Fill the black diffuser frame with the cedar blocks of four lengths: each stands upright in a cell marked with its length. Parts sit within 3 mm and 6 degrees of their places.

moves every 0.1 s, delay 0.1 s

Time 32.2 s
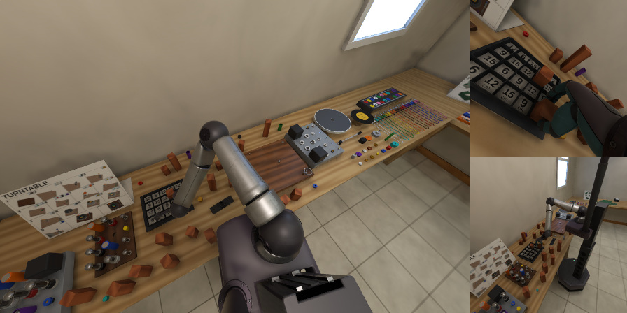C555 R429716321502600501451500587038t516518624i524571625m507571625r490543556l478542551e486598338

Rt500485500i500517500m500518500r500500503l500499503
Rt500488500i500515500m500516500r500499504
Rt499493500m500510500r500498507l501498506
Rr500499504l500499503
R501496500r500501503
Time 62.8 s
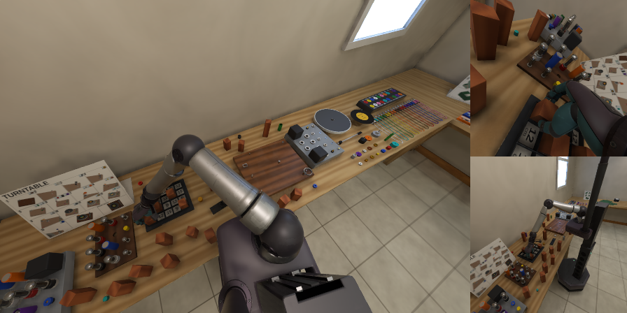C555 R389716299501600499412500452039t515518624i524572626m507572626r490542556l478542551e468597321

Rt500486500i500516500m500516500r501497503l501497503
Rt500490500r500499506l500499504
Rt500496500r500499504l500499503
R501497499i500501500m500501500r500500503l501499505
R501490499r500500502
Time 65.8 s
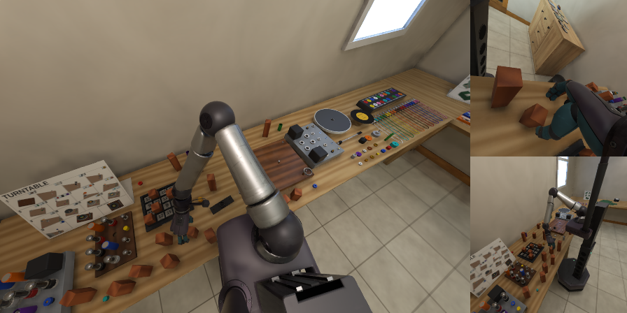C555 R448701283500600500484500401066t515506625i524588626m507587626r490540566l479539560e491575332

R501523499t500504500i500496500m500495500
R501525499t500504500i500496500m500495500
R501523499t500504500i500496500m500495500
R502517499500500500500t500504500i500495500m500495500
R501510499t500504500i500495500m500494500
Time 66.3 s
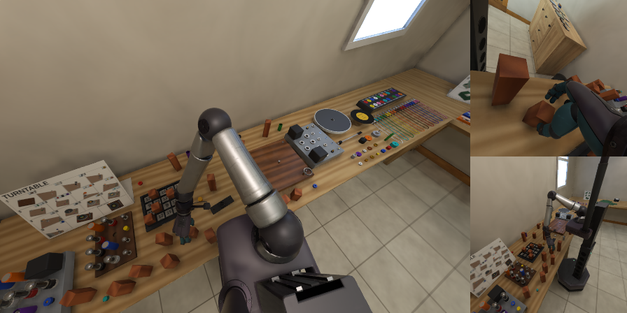C555 R448710283500600500484500401052t515512625i524581626m507579626r490540566l479539560e488582334

R501505499t500504500i500495500m500494500
Rt500504500i500494500m500494500
Rt500504500i500494500m500494500
Rt500505500i500494500m500494500
Rt500500499i500494500m500499500
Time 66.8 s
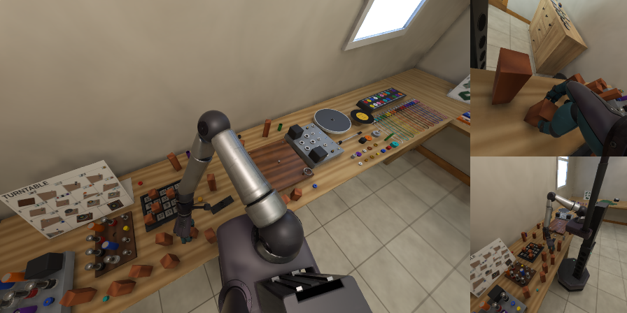C555 R448712283500600500484500401039t515517625i524572626m507570626r490540566l479539560e487585334

Ri500494500
Rt500506499i500498499m500496498
Rt501515498i499496498m499493497r500501498l500501498
Rt502522497i499493498m499491497r500500497l501500497
Rt502521496i499491498m499490497r500500497l501501497
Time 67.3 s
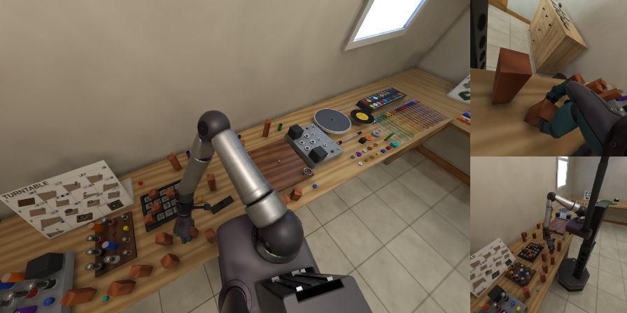C555 R448712283500600500484500401036t515517624i524569625m507568625r490540565l478539559e487585334

Rr500500497l501501497
R501497500t501519496r500500497e498497497
R501489500500501500500r500500497l500500498
R499479501500502500500r500500497l500500498
R489466506500507500500
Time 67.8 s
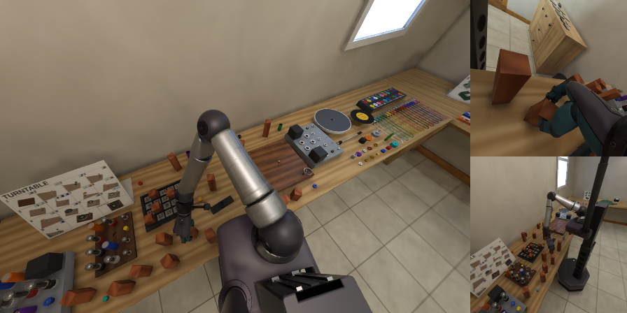C555 R448711283500600500484500401035t515519624i524569625m506569625r490540560l479540554e487584334

R477457512500512500500r500501498l500501498
R463456519500516500500
R452461525500519500500
R445468529500522500500r499501499l500501498
R441475532500523500500e491492488
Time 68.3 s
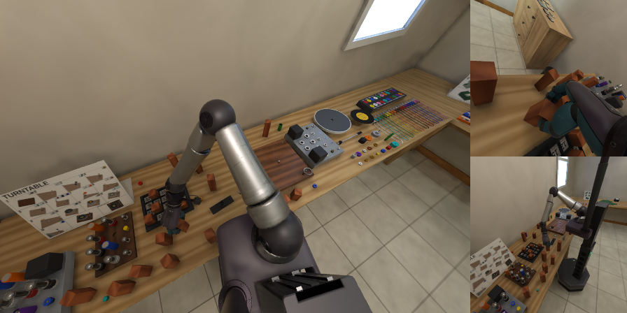C555 R436696289500600500466500406035t515519624i524569625m506569625r490541558l479541552e491573330

R439480532500524500500e485498488
R437484533500525501500r500501499e482502488
R436487533500525501500
R437489534501525501500
R437491533501524501500
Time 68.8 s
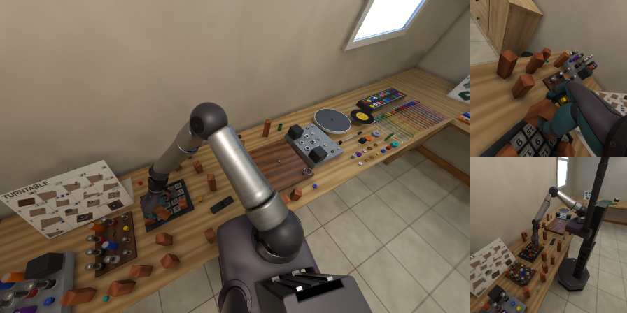C555 R411689303501600499437500423035t515519624i524569625m506569625r490542556l478542550e486572326

R437493533501523501500
R437495533500522501500
R439499532500520501500
R450506526501515501500
R465511518501511500500
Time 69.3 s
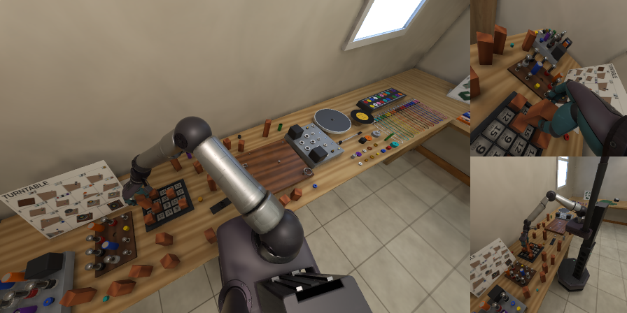C555 R386687316500600499416500445035t515519624i524569625m506569625r490542556l478542550e475579320

R481511510
hold
hold
R500500500
hold
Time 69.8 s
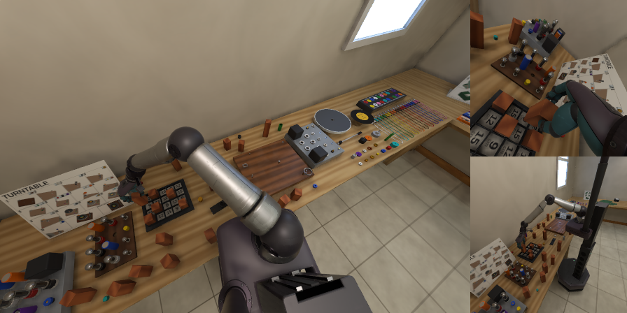C555 R379690320501600500413500452035t515519624i524569625m506569625r490542556l478542550e470586318

R501499499500500501500
Rt500519496
hold
hold
hold
hold
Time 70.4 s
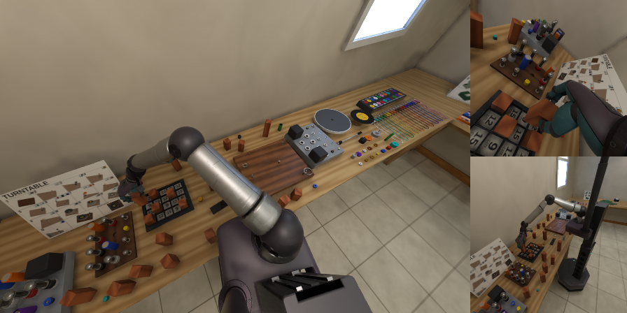C555 R378690320500600500413500452035t514519624i524569625m506569625r490542556l478542550e470586318

hold
R502498500
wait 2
R501504498501501500500
R501510497501502501500
R501522496
R501531498
R502533499500501500500
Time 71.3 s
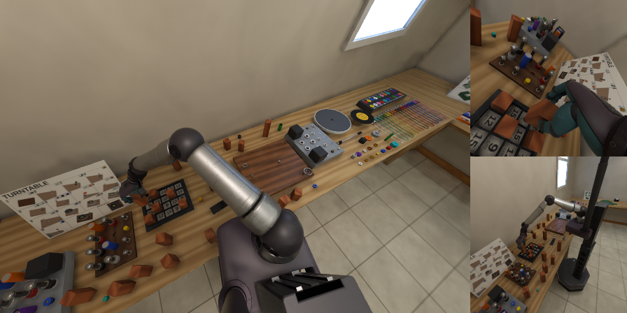C555 R378695319499600501412500453035t514519624i524569625m506569625r490542556l478542550e469587319

R502529499
R502523499
R502520499
R501517499
R501515499
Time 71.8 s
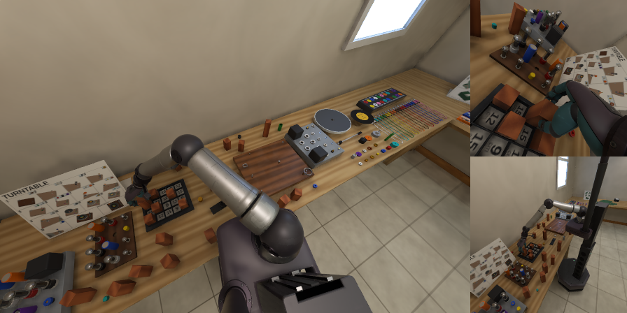C555 R379705319499600500411500453035t514519624i524569625m506569625r490542556l478542550e468596320

R501510500
hold
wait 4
R501498499t501510499i499495499m500495499
Rt500499500i500499500m500499500
Rt500498500i500502500m500502500
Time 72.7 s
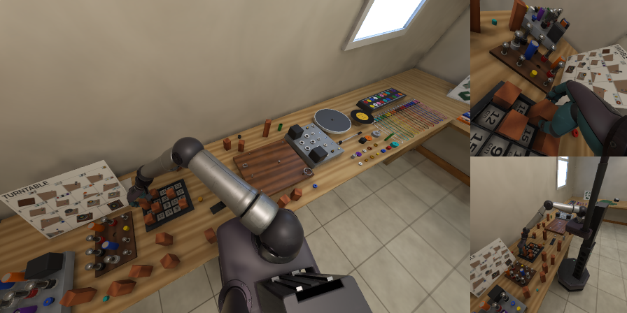C555 R379709319499600500411500454036t514518624i524569626m506569626r490542556l478542550e467599321

R502498499t500496500i500504500m500504500
Rt500491500i500513500m500513500r500499502l500499501
Rt500487500i500518500m500518500r500497503l501498505
Rt501492500i500513500m500513500r500498506l500499504
Rr500499504l501498504
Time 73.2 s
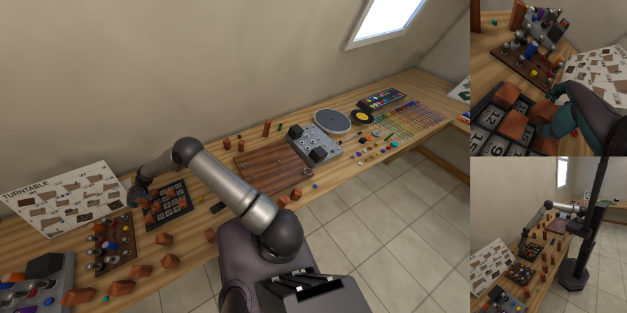C555 R379709319499600501411500454058t514509625i524582626m506582626r490541558l478541552e467599321

R501497499r500500503l500499504
R501489499r500500502l501499504
R502479500500501500500r500500502l500500503
R507465505500505500500r500500502e506468495
R514456512500511500500r500500502
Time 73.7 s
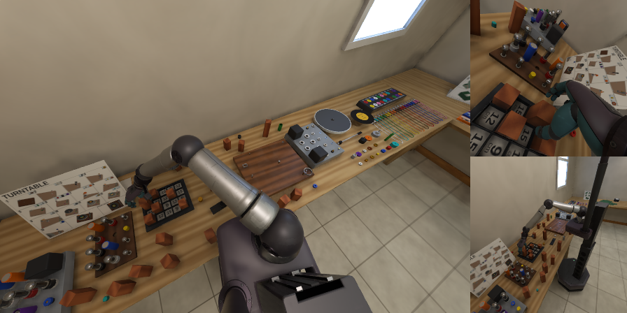C555 R379706319499600501411500454067t515505625i524587626m506588626r490540563l479539559e468597320

R525459523500517500500r500500502
R535469532500521500500
R541482538500523500500
R542490539500524500500
R542497538500525500500
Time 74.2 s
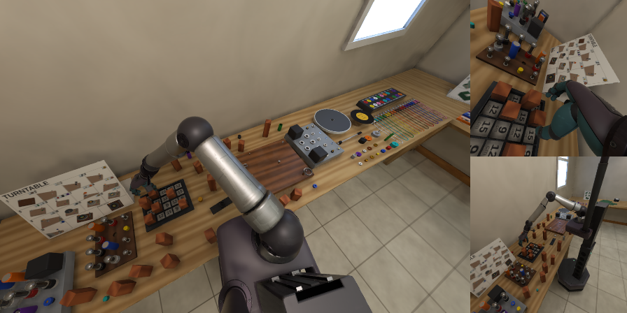C555 R389693330499600501403499477067t515505625i524587626m506588626r490540566l478539559e476581322

R541500537500525499500
R540502536500525499500
R538503535500525500500
R538505535500525500500
R538506534500525500500
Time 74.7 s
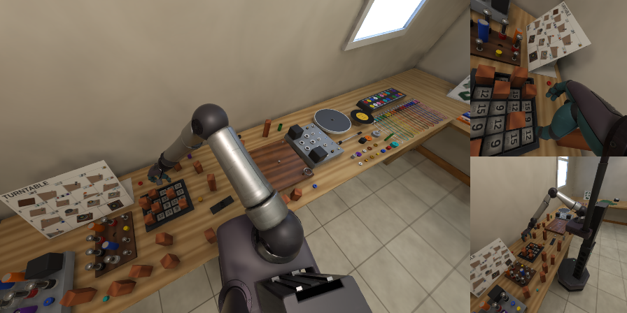C555 R405693345500600500401500512067t515505625i524587626m506588626r490540566l478539559e486574328

R538506534500525500500
R538506535500525500500
R538506535500525500500
R539506536500525500500
R540506537500525500500
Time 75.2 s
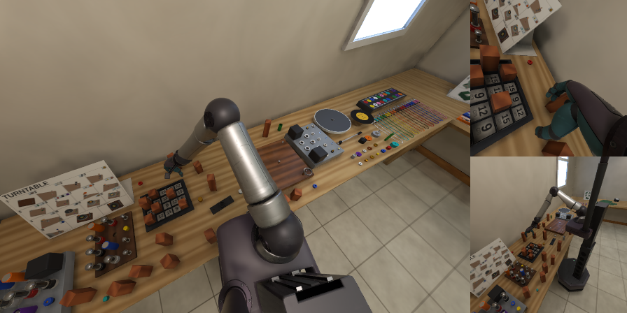C555 R418696358500600500409500542067t515505625i524587626m506588626r490540566l478539559e494573332

R542507538500524499500e514502509
R544508541500524499500e515504510
R545509541500524499500e515505510
R540509537501520500500e512507509
R532509529501516500500e509507508
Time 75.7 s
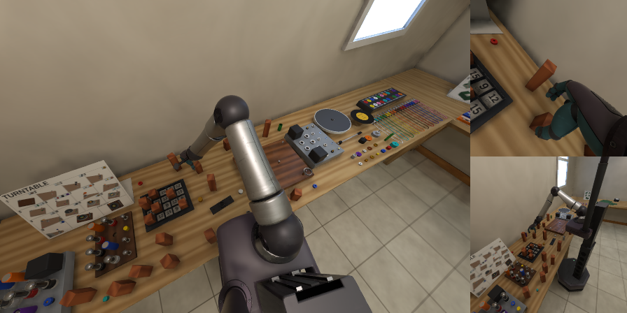C555 R434699374500600500428501570067t515505625i524587626m506588626r490540566l478539559e501574336

R521506518e505506506
R512503509500505500500
hold
hold
hold
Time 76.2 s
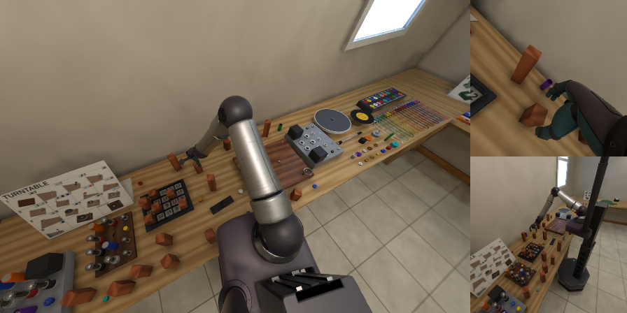C555 R442702381500600500439500579067t515505625i524587626m506588626r490540566l478539559e503576338

hold
R500507499t500505500i500497500m500495500
R499515499
R499523499i500497500m500495500
R500526499t500504500i500496500m500494500
R500522499t500504500i500496500m500494500
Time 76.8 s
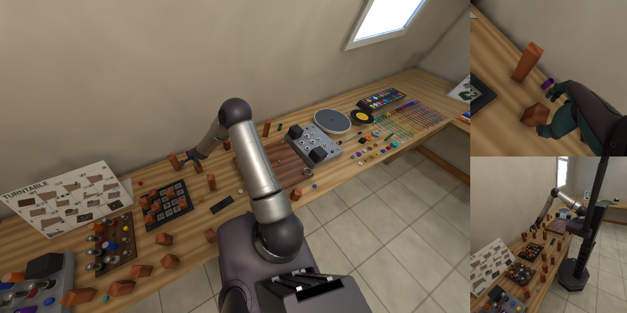C555 R442705382500600500439500579059t515510625i524585626m506583626r490540566l478539559e503579340

R501517499t500504500i500496500m500494500
R501510499t500504500i500495500m500494500
Rt499504500i500495500m500494500
Rt499504500i500495500m500494500
Rt500504500i500494500m500494500
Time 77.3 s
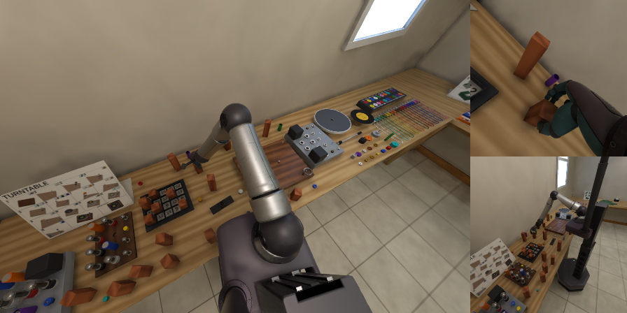C555 R441712381500600500439500579045t515515625i524578626m506573626r490540566l478539559e504585343

Rt500505500i500494500m500494500
Rt500499500i500494500m500499499
Ri500494500
Ri500494500
Rt500505499i500498499m500497499
